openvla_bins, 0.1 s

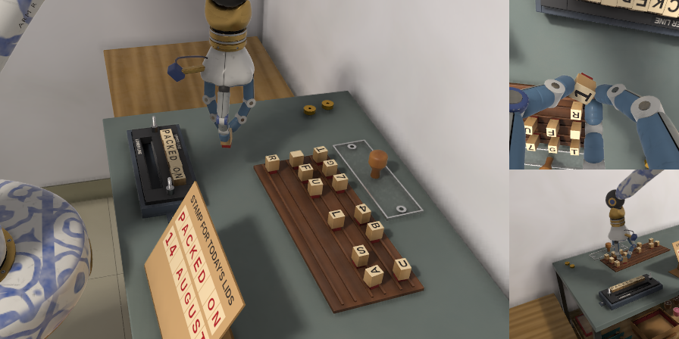R -48 -78 1075, -4 83 56, 10 -56 83, 16, tips 0 -29 147, 8 4 148, -8 4 147. Base. Camera 1499, 3 -80 -61

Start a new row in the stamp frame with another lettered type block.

119 126 130 128 104 110 1 128 128 128 128 128 128 128 128 128 128 128 128
